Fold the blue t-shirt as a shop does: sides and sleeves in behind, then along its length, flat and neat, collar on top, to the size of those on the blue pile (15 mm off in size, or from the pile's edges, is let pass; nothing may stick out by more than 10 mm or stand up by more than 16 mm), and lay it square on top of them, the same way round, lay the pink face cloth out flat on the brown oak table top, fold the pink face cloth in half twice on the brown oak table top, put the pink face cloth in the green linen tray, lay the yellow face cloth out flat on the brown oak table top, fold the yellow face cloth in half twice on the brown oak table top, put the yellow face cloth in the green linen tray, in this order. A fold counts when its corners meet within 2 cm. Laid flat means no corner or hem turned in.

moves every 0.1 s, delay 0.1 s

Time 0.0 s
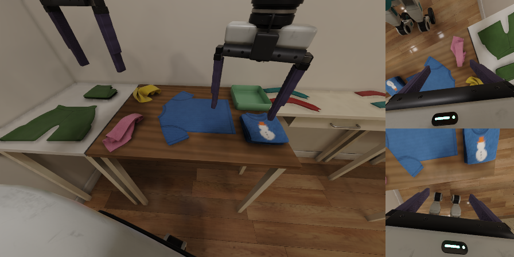C545 R532549317500600500594500465128e584495264 L436533347500600500406500535128e399485284 E520544

hold
B504500503
B515500512
B529501524
L500502502 B542501534
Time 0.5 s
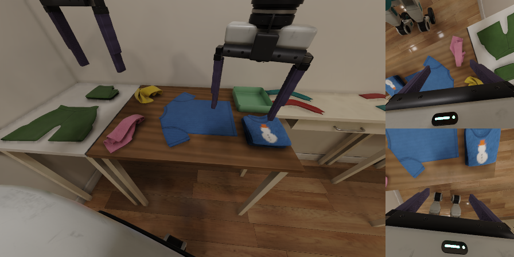C544 R532549317500600501594500465128e584495262 L436532347500600501406500535128e399485284 E520544

R499501502 B552502541
B557502546
L499500501 B558502547
B556502545
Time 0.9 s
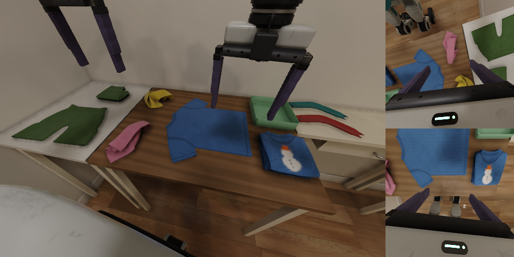C545 R532549317500600500594500465128e583495259 L436533347500600500406500535128e399485283 E520544

B550502540
B540502533
B527501523
L500499498 B512500511
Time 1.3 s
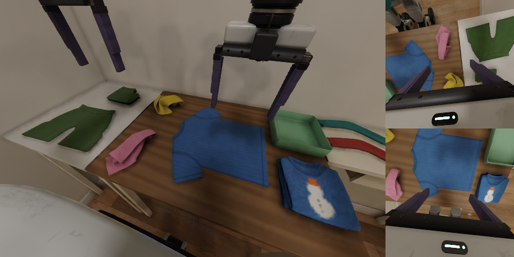C545 R532549317500600500594500465128e583495261 L436533347500600500406500535128e399485283 E520545

R501499498 L501499498
hold
hold
hold
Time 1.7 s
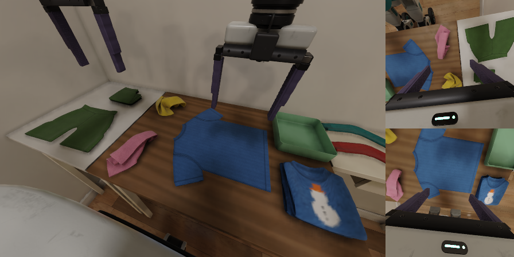C545 R532549317500600500594500465128e584495264 L436533347500600500406500535128e399485285 E520544

hold
hold
E496503
E477516
E450534
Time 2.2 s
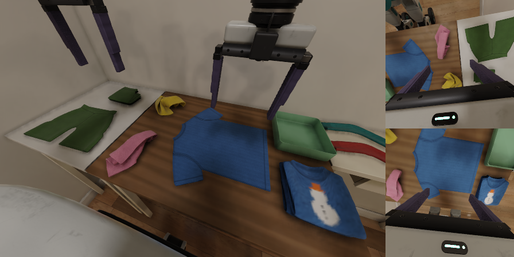C545 R531549317500600500594500466128e583495265 L435533347500600500406500534128e398484283 E520545

E428549
E426550
E447536
hold
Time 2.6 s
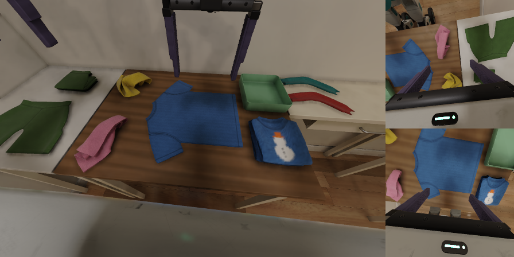C556 R506546325500600500600500494128e570491289 L405529326500600500400500506128e388481256 E504556

hold
hold
hold
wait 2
R503504499500496500496
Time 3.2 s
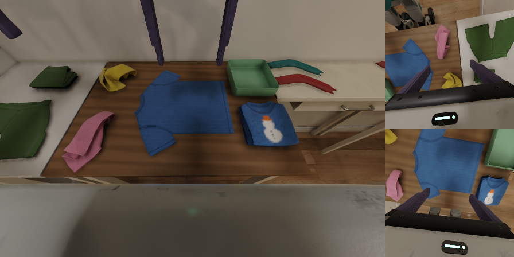C559 R500545326500600500600500500128e567491294 L399528321500600500400500500128e386480249 E500558

R506509498500492500491
R508512498500490500500
R509513498500489500484
R510514497500488500500
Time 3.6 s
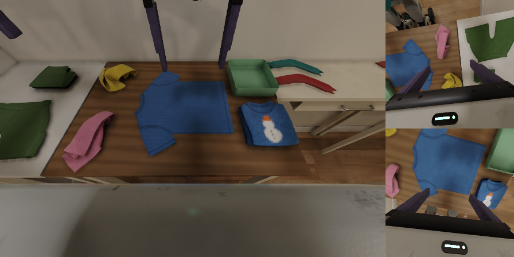C559 R502548325500600500600500510128e570492295 L399528321500600500400500500128e386480249 E500558

R511515497500487500491
R512517497500486500500
R512518496500485500492
R512518496500484500500
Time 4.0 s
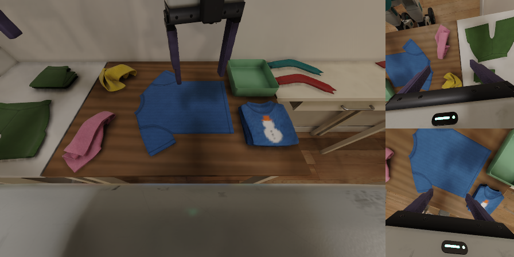C559 R507556324500600500595500533097e578498296 L399528321500600500400500500128e386480249 E500558

R513518496499483500492e514508500
R514519496499483500500
R514520496500483500491
R514521496500483500500
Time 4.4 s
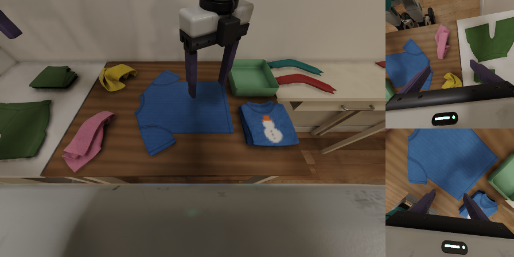C559 R513563322500600500585500553088e583501296 L399528321500600500400500500128e386480249 E500558

R514521496500482499492
R514520495500482499500
R514520495500482500492
R515520496500483500500
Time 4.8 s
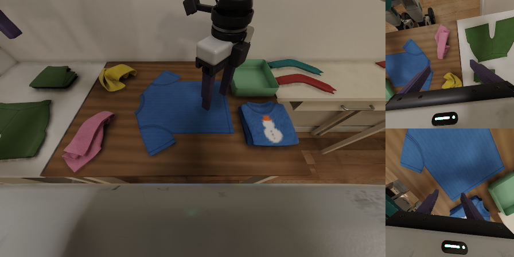C559 R519573320500600500567500574071e590507296 L399528321500600500400500500128e386480249 E500558

R514520496500483500492
R514520496500483500500
R514519496500483500492e512509496
R513518496500484500500e512506495
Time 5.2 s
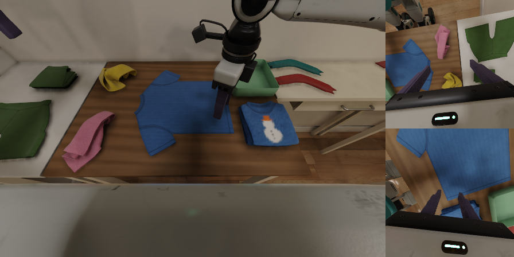C559 R525582318500600500545500590055e597513295 L399528321500600500400500500128e386480249 E500558

R512518496500485500494e511510496
R511517497500486500500e511511496
R511516497500486500495
R511514497500487500500
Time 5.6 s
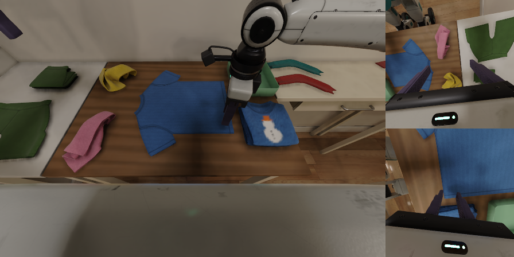C559 R531590317500600500519500598037e603519293 L399528321500600500400500500128e386480249 E500558

R509513497500489500495
R508512498500490500500
R507510498500492499500
R504505499500495499500
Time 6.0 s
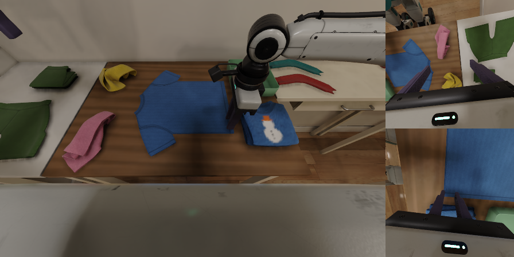C559 R535596315500600500504500600031e606521291 L399528321500600500400500500128e386480249 E500558

hold
hold
hold
L499500499
L497501498500499500500
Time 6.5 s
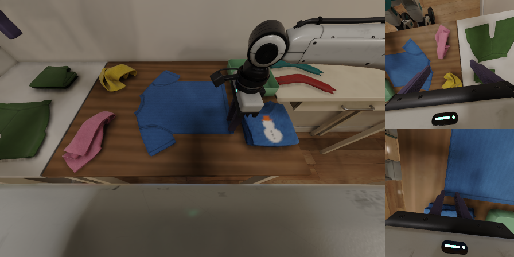C559 R536597315500600500499500600031e606522291 L399528321500600500400500500128e386480249 E500558

L493502496500498499500
L489502493501496499500
L486504491501495499500e493503487
L484506489501494498500e492504485
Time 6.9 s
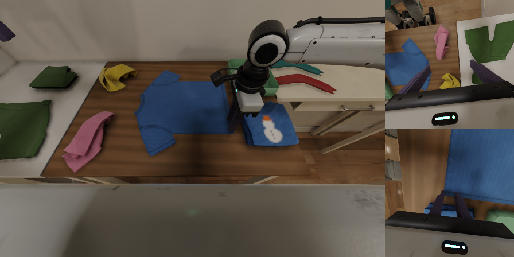C559 R536597315500600500499500600031e606522291 L395529318501600501400501496128e384482247 E500558

L483507487500494497500e490508484
L481510485500494496500e488511483
L482514484500493496500e486514481
L483517483500492495500e485517480
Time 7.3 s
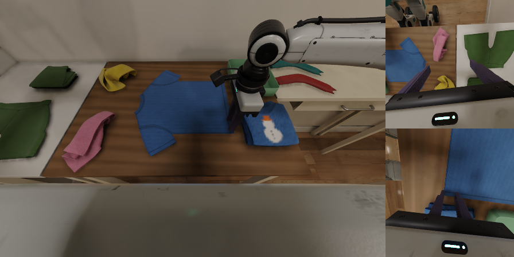C559 R536597315500600500499500600031e606522291 L387534311507600503401507485128e378487237 E500558

L486521482500493494500e486519480
L489525483500494493500e486522481
L494528484499494493500e485526484
R500500500 L500530486498496492500e486529487
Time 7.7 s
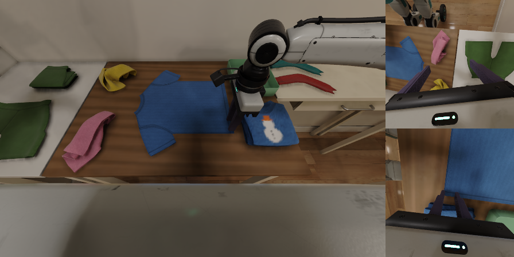C559 R536597315500600500499500600031e606522291 L382543305516599504404517476128e373494230 E500558

L506533489498498490500e487532490
L513535492499499490500e488534492
L521535496499501490500e489536498
L528533502500505490500e491537506
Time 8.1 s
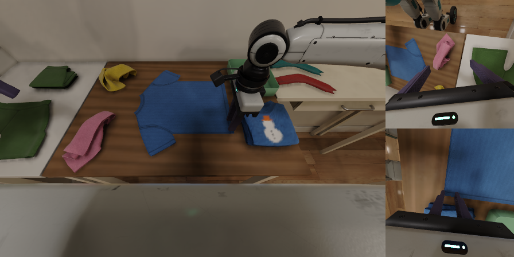C559 R536597315500600500499500600031e606522291 L386558301530595503409530472128e367508225 E500558

L535532507501508490500e493538513
L542529510502510491500e494538517
L549523512503512492500
Re500500499 L554519512503514493500e501532529
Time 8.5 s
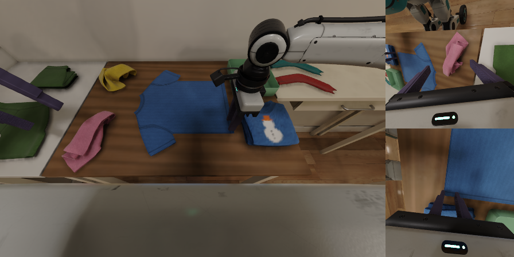C559 R536597315500600500499500600031e606522291 L406573305545589499412545488128e363529233 E500558

L557515511503515494500e503526532
L559508510505517496500e507519537
L559505506505518498500e509513538
L558503503506519499500e512508539
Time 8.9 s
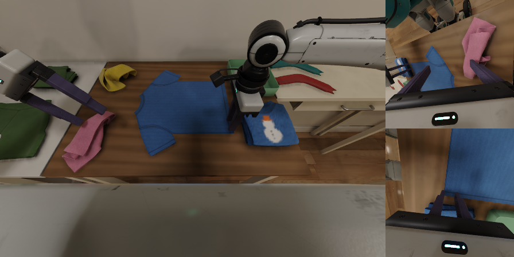C559 R536597315501600500499500600031e606522291 L429577308550587493414550510128e365538245 E500558

L556501499506519501500e513502538
L552500495506519503500e515494538
L546499493507519504500e516490535
L540499491507518505500e519486534
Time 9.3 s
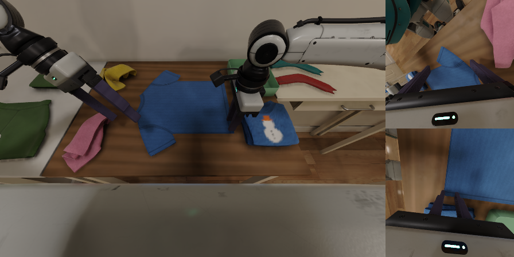C559 R536597315501600500499500600031e606522291 L455578307542590486421544543128e374537267 E500558

L534501490507517507500e518481531
Re500503500 L528502489507516508500e519478527
L522502489507515508500e519477523
L517503490507513508500e518476519
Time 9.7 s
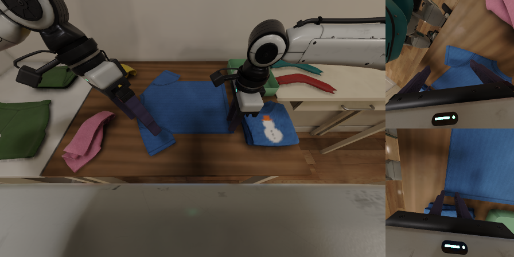C559 R536597315501600500499500600031e606522291 L467578302529595487429530563128e380530277 E500558

L511504491507512509500e518477516
Re501497499 L507504492506511509500e517477513
L504504493505509508500e516478510
L502503495505508507500e514479507
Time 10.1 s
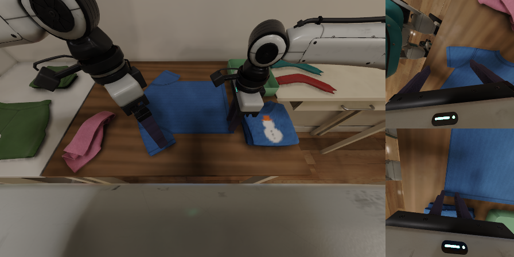C559 R536597315501600500499500600031e606521291 L472580298512599494440512579128e390517286 E500558

L500503496504507507500e513482506
L498503497503505506500e511485504
L498502498503504505500
L498501499503503504500e506491502
